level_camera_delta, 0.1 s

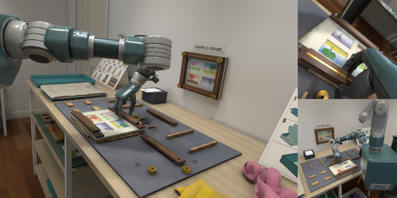R -73 339 921, 2 100 -1, -79 1 -61, 31, tips 15 24 124, 24 70 126, 7 70 126, -10 41 57, -21 38 54. Base. Camera 1188, 3 27 96, 100 -10 0

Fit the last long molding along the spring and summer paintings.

R500500500500500500509t500496500i500504499m500505499r500500502l500500503 B500500500
